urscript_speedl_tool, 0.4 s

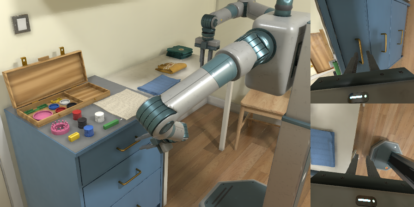R 286 616 1624, 0 100 0, 81 0 -58, 30. L -60 829 1194, -64 57 51, 45 82 -36, 34. Base. Camera 1548, 0 46 89, 100 -1 0

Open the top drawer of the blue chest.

speedl(in_tool([0.000, 0.000, 0.000, 0.00, 0.00, 0.00]), a=5) # right
rq_move(194) # right
speedl(in_tool([-0.001, -0.003, 0.011, 0.00, 0.00, 0.00]), a=5) # left
rq_move(188) # left
set_base([0.000, 0.000, 0.000])
